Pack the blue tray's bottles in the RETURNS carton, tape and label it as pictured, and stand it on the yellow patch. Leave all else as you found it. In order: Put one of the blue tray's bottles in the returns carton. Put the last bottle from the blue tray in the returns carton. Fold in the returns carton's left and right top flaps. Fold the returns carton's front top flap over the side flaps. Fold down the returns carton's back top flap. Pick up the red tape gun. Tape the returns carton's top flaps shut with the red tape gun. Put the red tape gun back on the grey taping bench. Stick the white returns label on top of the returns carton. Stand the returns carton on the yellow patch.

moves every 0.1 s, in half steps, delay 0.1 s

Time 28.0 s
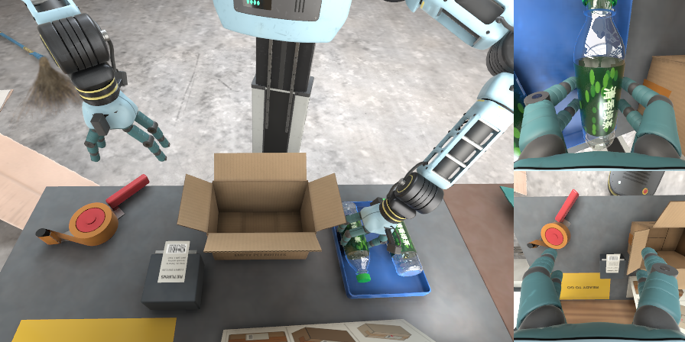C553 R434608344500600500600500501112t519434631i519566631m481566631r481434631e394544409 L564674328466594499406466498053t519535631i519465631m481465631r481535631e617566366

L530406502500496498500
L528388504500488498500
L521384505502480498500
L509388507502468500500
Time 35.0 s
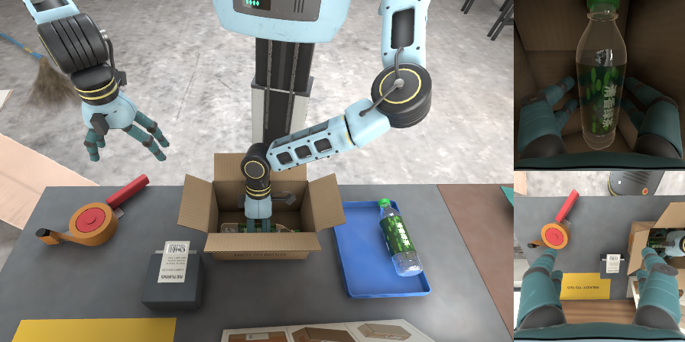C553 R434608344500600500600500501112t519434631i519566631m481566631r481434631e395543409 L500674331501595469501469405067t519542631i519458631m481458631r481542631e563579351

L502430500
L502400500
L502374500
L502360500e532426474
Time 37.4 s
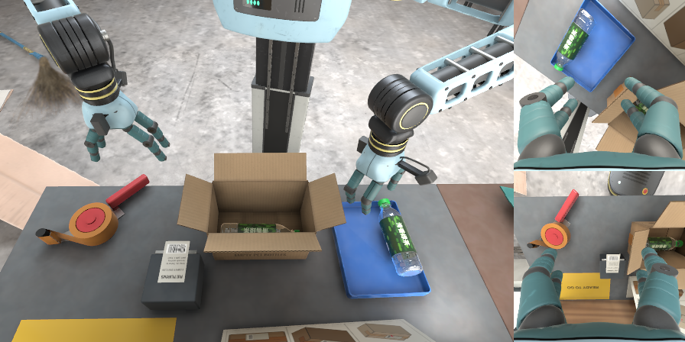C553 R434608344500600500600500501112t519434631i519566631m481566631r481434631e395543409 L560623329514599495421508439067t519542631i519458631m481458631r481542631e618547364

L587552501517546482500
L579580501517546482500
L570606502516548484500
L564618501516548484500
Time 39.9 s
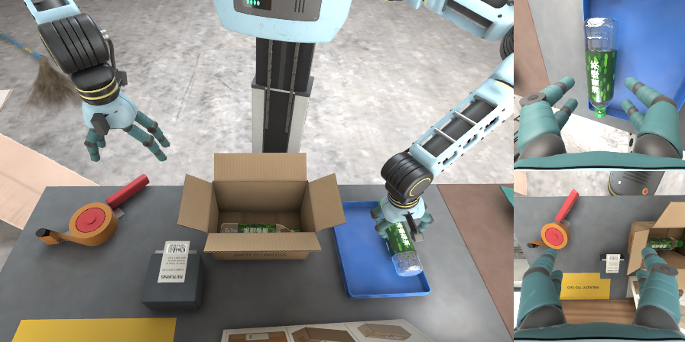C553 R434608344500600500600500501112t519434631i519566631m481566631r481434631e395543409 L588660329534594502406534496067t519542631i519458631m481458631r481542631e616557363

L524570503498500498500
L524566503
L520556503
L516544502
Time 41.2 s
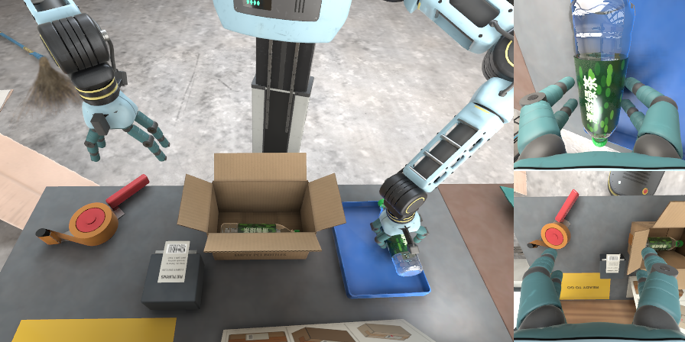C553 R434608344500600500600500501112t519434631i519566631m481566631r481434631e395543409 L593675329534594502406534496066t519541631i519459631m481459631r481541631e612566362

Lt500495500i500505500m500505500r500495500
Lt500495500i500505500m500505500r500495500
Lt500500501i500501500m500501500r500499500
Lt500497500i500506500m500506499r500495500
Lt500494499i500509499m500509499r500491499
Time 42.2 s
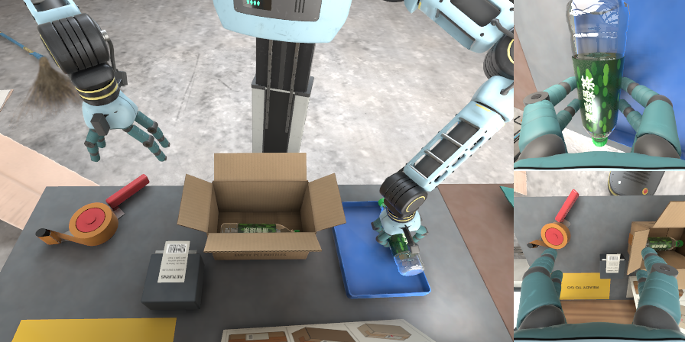C553 R434608344500600500600500501112t519434631i519566631m481566631r481434631e395543409 L592674329534594502406534496053t519534631i519465631m481465631r481535631e612565362

L460378498498488500500
L456364498498480500500
L458356500500470500500
L458352500500460500500e510456503
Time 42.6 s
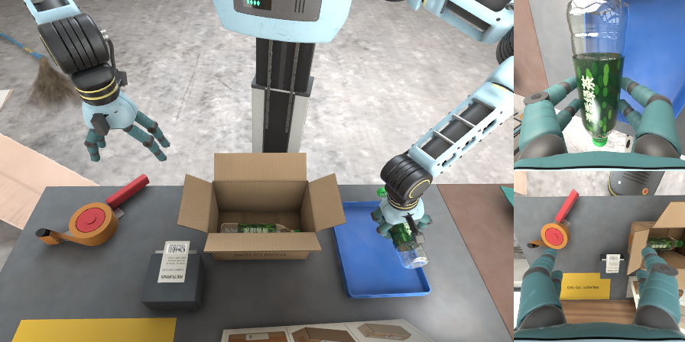C553 R434608344500600500600500501112t519434631i519566631m481566631r481434631e395543409 L587657329534594502406534491052t519534631i519465631m481466631r481534631e617558364

L460350498500454500500e506456501
L460352500500452500500e502458498
L453364501502450500500e492464489
L443382504502450500500
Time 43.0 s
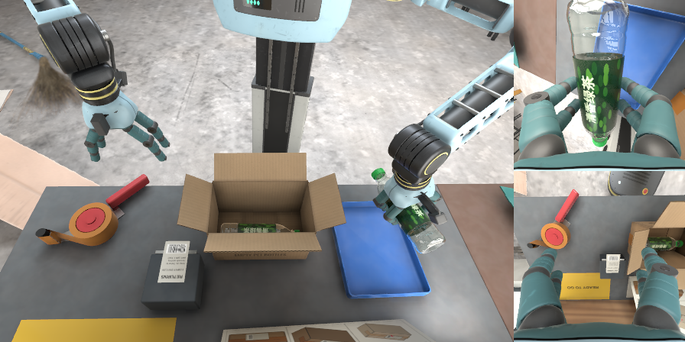C553 R434608344500600500600500501112t519434631i519566631m481566631r481434631e395543409 L580635328532594509410533470052t519534631i519465631m481466631r481534631e619552366

L424416507502448500500
L405448512500448500500
L390476516500448500500
L380492517500446502500
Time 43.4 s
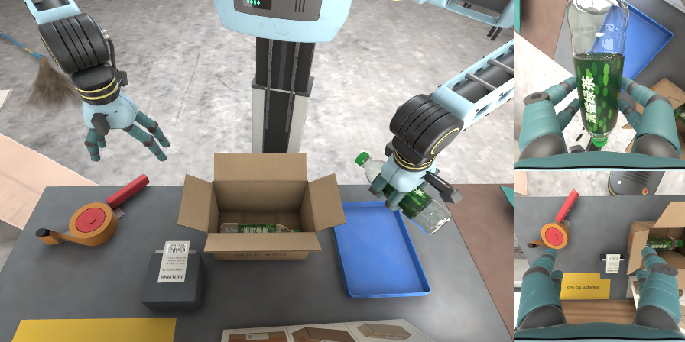C553 R434608344500600500600500501112t519434631i519566631m481566631r481434631e395543409 L570620329528594517422533447052t519534631i519465631m481466631r481534631e615548362

L376500518500446502500
L376504520500446502500e424506450
L376506520500446502500e420504454
L376506520500446502500
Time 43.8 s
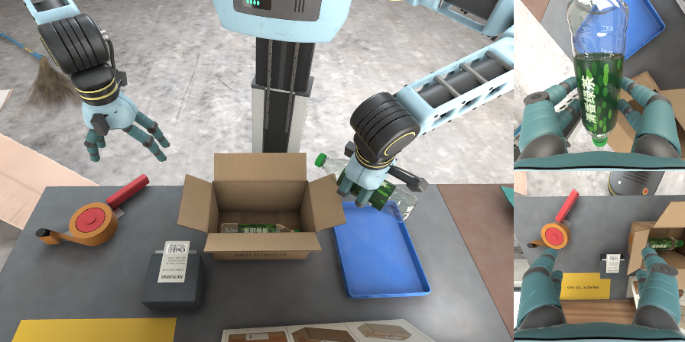C553 R434608344500600500600500501112t519434631i519566631m481566631r481434631e395543409 L551619332522595524440533427052t519534631i519465631m481466631r481534631e605549354

L376504520500446502500
L376504520497446504500
L376506520497446504500
L376506520497446504500
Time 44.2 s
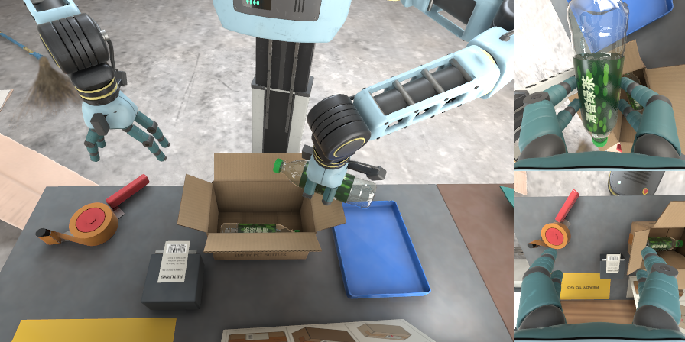C553 R434608344500600500600500501112t519434631i519566631m481566631r481434631e395543409 L532620335514595529463532413052t519534631i519465631m481466631r481534631e592550348

L380506519499448504500
L386504518499452504500
L407504515500460502500
L431502512498470502500
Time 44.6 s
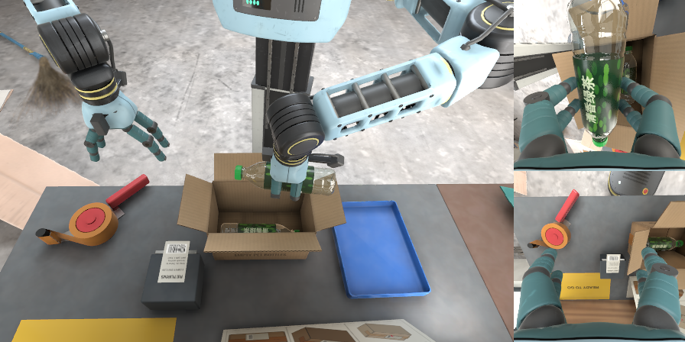C553 R434608344500600500600500501112t519434631i519566631m481566631r481434631e395543409 L512621337505595531488531406052t519534631i519465631m481466631r481534631e581552345

L460502508498482502500
L481500505
L495500503500496502500
hold
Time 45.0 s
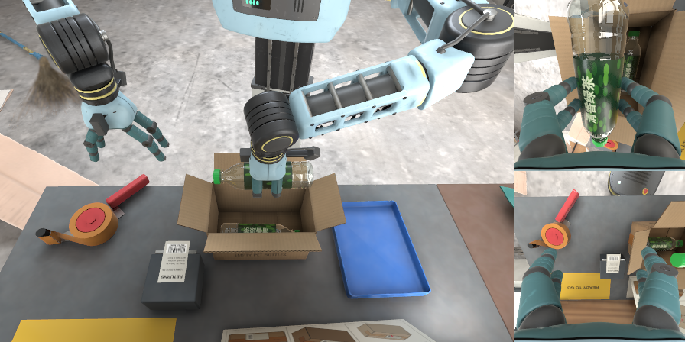C553 R434608344500600500600500501112t519434631i519566631m481566631r481434631e395543409 L503621339501595531501531405052t519534631i519465631m481466631r481534631e575553344

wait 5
L504500501
hold
hold
hold
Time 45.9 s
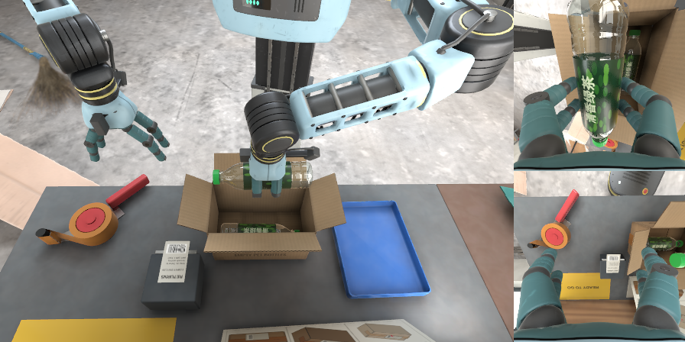C553 R434608344500600500600500501112t519434631i519566631m481566631r481434631e395543409 L503622339500595531501531405052t519534631i519465631m481466631r481534631e575553344

L502520502
L502546502
L502582502
L502608502
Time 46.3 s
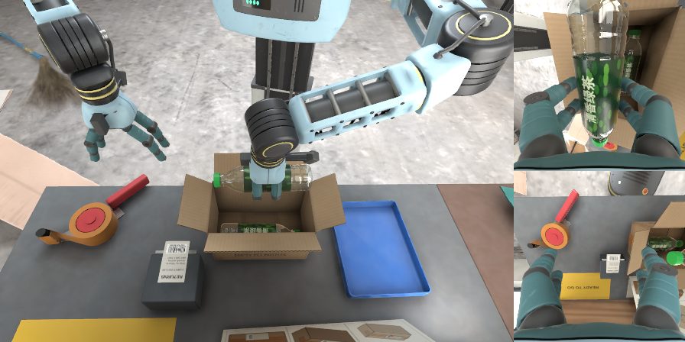C553 R434608344500600500600500501112t519434631i519566631m481566631r481434631e395543409 L503625339500595531501531405052t519534631i519465631m481466631r481534631e575554344

L504624503
L504626503
L504622503
L502612502
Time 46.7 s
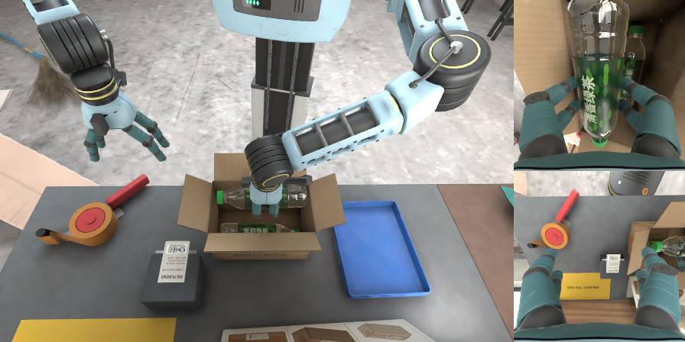C553 R434608344500600500600500501112t519434631i519566631m481566631r481434631e395543409 L503644339500595532501532405052t519534631i519465631m481466631r481534631e571563345

L502596502
L502576502
L504554503
L502538502
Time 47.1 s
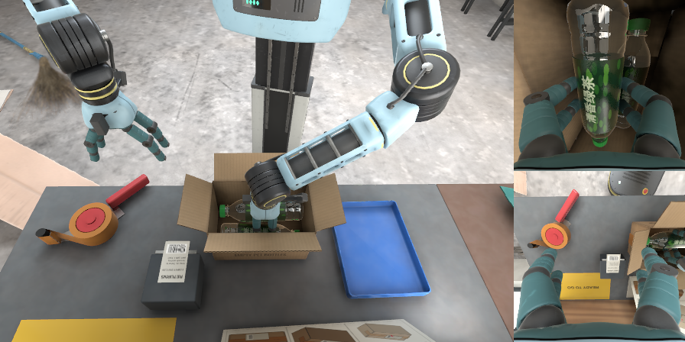C553 R434608344500600500600500501112t519434631i519566631m481566631r481434631e395543409 L503659339500595532501532405052t519534631i519465631m481466631r481534631e567571348

hold
L502510500
hold
hold
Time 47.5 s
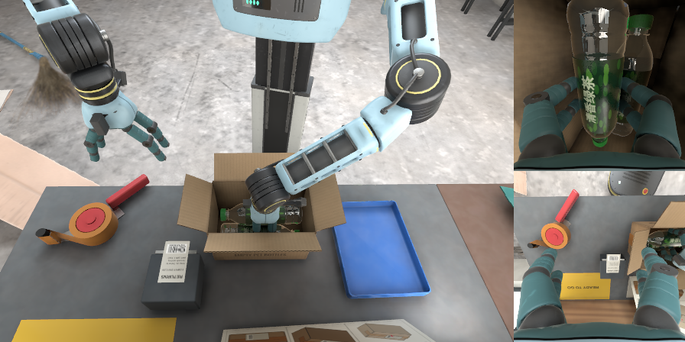C553 R434608344500600500600500501112t519434631i519566631m481566631r481434631e395543409 L503663339500595531501531405052t519534631i519465631m481466631r481534631e565574349

hold
Lt500498500i500504500m500503500r500497500
Lt500501500i500501500m500501500r500501500
Lt500502500i500498500m500498500r500502500
Lt500504500i500496500m500496500r500504500
Lt500507500i500493500m500493500r500507500
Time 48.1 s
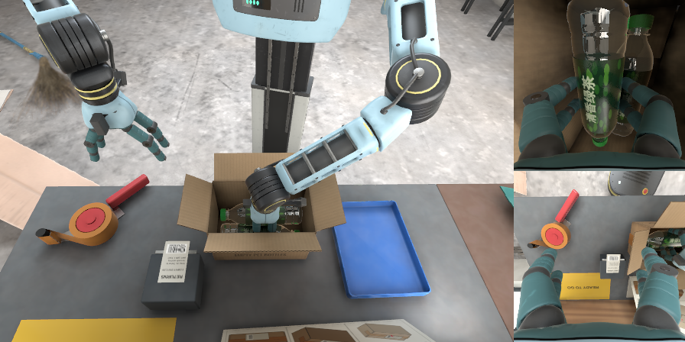C553 R434608344500600500600500501112t519434631i519566631m481566631r481434631e395543409 L503663339500595531501531405056t519536631i519464631m481464631r481536631e565574349

Lr500507500
Li500497500r500506500
Lt500501500r500505500
L502492502r500505500
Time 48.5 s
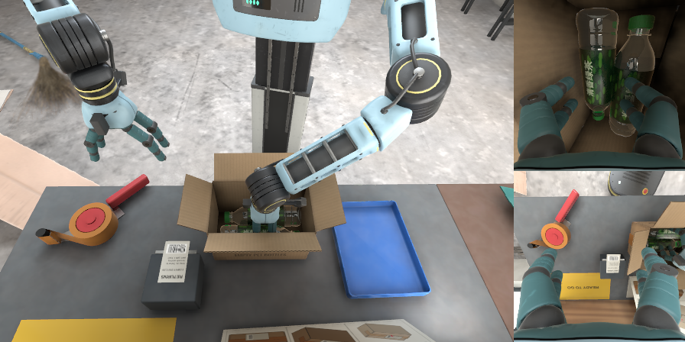C553 R434608344500600500600500501112t519434631i519566631m481566631r481434631e395543409 L503663339500595531501531405067t519542631i519458631m481459631r481540631e565574349

R500502500 L502476502
R498504498 L502446502
R496508497 L502412502r500499500e525450483
R497512495 L504384503e531436480
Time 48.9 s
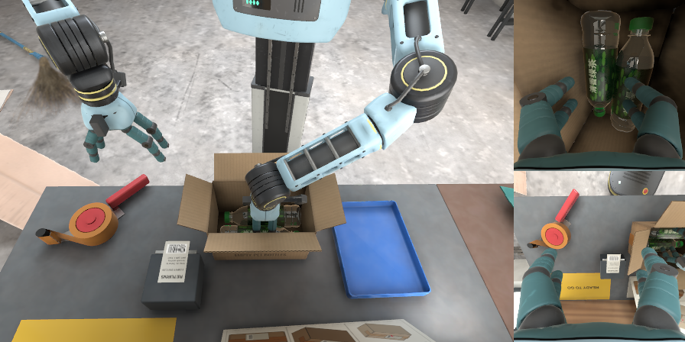C553 R434608344500600500600500501112t519434631i519566631m481566631r481434631e395543409 L503658339500595531501531405067t519542631i519458631m481458631r481544631e566572348

R495514495 L504364503r500498500e529426480
R493516493 L508364503500504502500r500498500e533428485
R493516493 L516374502497510504500e540440492
R493516493 L530400502495520507500e545450497
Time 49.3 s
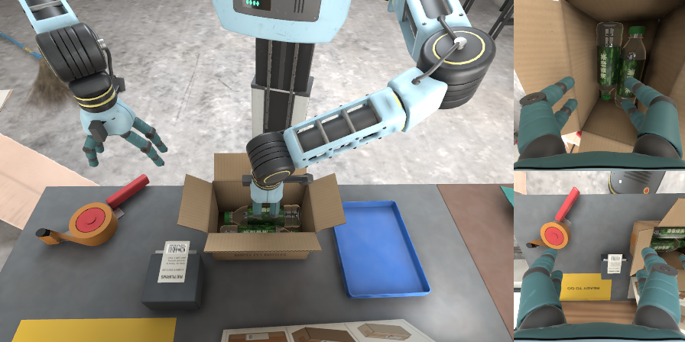C553 R433611343500600501600500501112t519434631i519566631m481566631r481434631e395544409 L504639339499595530500530405067t519542631i519458631m481458631r481542631e572561345

R493516493 L544428502491530509500e554460502
R493516493 L557452500488540512500e564470507
R493516493 L565468499486544514500
R493514493 L567476500484546516500
